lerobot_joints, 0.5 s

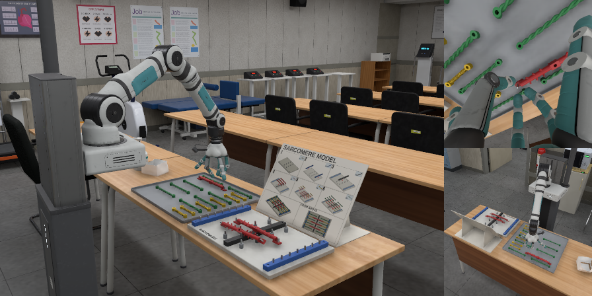R joints -21 56 84 -1 41 17, 623 218 805, -1 -1 -100, 100 8 -1, 25, tips 0 -20 146, 113 -37 129, 12 17 147, -12 17 147, -113 -37 129. Torso joints 712. Base. Camera -332 -1441 1404, 50 83 -24, 86 -51 -1
{"j1.pos": -21.2, "j2.pos": 56.3, "j3.pos": 83.8, "j4.pos": -0.5, "j5.pos": 40.6, "j6.pos": 17.0, "grip.pos": 16, "thumb_x.pos": 0.0, "thumb_y.pos": -20.3, "thumb_z.pos": 146.4, "index_x.pos": 113.2, "index_y.pos": -37.1, "index_z.pos": 128.8, "middle_x.pos": 12.2, "middle_y.pos": 16.5, "middle_z.pos": 146.6, "ring_x.pos": -12.2, "ring_y.pos": 16.6, "ring_z.pos": 146.6, "little_x.pos": -112.8, "little_y.pos": -36.7, "little_z.pos": 128.8, "t1.pos": 712.0, "forward.pos": 0.0, "left.pos": 0.0, "turn_left.pos": 0.0}

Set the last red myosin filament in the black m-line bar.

{"j1.pos": -27.3, "j2.pos": 66.6, "j3.pos": 67.2, "j4.pos": 0.2, "j5.pos": 46.2, "j6.pos": 22.5, "grip.pos": 16, "thumb_x.pos": 0.0, "thumb_y.pos": -20.0, "thumb_z.pos": 146.9, "index_x.pos": 113.9, "index_y.pos": -36.8, "index_z.pos": 128.0, "middle_x.pos": 12.4, "middle_y.pos": 16.1, "middle_z.pos": 146.7, "ring_x.pos": -12.3, "ring_y.pos": 16.9, "ring_z.pos": 146.8, "little_x.pos": -113.5, "little_y.pos": -36.4, "little_z.pos": 129.0, "t1.pos": 712.0, "forward.pos": -0.1, "left.pos": -0.1, "turn_left.pos": 0.0}
